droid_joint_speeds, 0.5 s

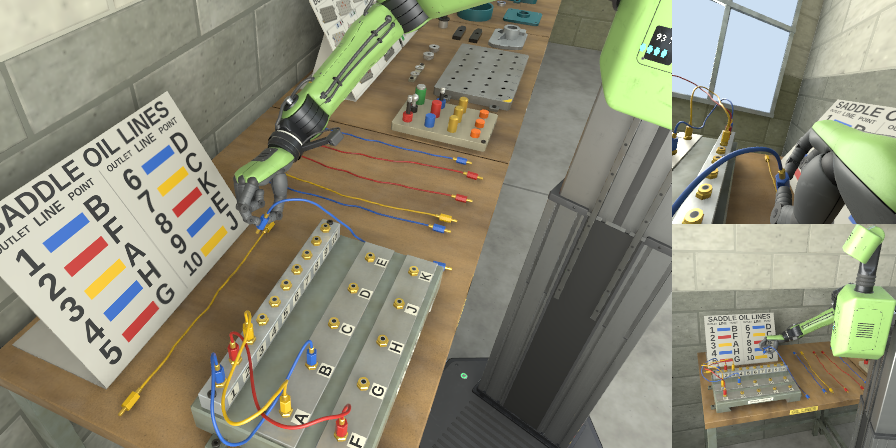R joints -31 62 88 17 78, 422 -428 126, 44 36 -82, 89 -9 44, 3, tips 17 34 106, 19 59 108, 6 45 63, -10 43 55. Torso joints 868. Base. Camera 822 109 706, -56 -51 -65, -69 72 3

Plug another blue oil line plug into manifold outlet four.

[0.44, -0.70, 0.44, -1.15, 0.27, 1.00, 0.000, 0.000, 0.000, 0.000, 0.000, 0.000, 0.000, 0.000, 0.000, 0.000, 0.000, 0.000, 0.006, 0.000, 0.000, 0.000]
